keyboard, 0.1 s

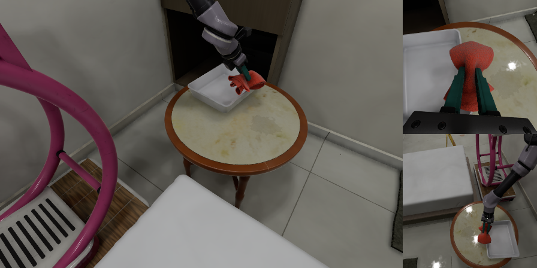R 165 445 717, 47 82 32, 55 1 -83, 19. Camera 1065, -1 73 68, 100 2 0

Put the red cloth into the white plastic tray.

> a14 f1 w19 q1 x9
